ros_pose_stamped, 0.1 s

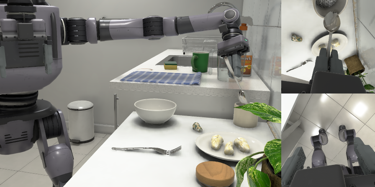R 404 2 232, 0 0 -100, 0 -100 0, 94. L 492 643 184, 43 -28 -86, 90 25 36, 9. Camera 1138 -107 349, -83 50 -24, 51 86 1
right_pose: {position: {x: 0.4037, y: 0.0020, z: 0.2323}, orientation: {x: -1.000, y: 0.000, z: 0.000, w: 0.000}}
right_gripper: {position: 0.0940}
left_pose: {position: {x: 0.4920, y: 0.6431, z: 0.1839}, orientation: {x: 0.610, y: 0.746, z: 0.026, w: 0.264}}
left_gripper: {position: 0.0085}

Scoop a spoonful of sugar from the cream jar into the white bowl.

right_pose: {position: {x: 0.4037, y: 0.0018, z: 0.2322}, orientation: {x: -1.000, y: 0.000, z: 0.000, w: 0.000}}
left_pose: {position: {x: 0.4914, y: 0.6479, z: 0.1628}, orientation: {x: 0.610, y: 0.745, z: 0.031, w: 0.268}}
left_gripper: {position: 0.0003}
